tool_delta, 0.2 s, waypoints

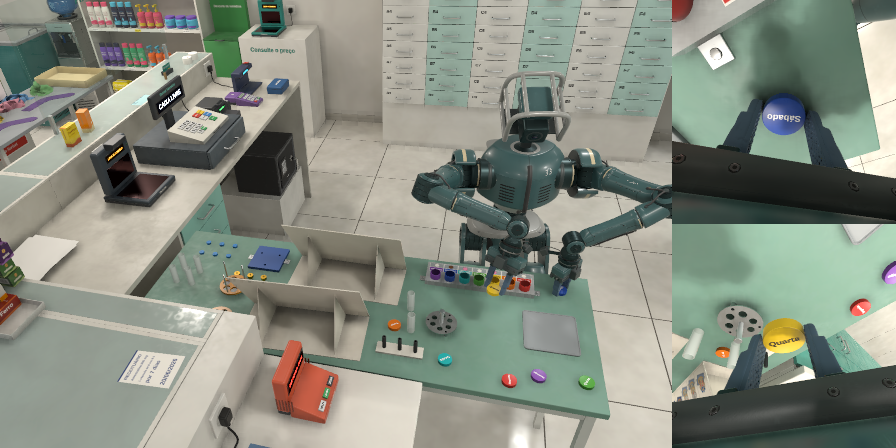R 433 1157 1190, -28 93 -25, 69 1 -73, 43. L 719 1321 1338, 0 100 0, 80 0 60, 47. Base. Camera 1335, -3 60 80, 100 6 0

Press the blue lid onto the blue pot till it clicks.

R500500500500500500487 L500500500500500500483 B500500500
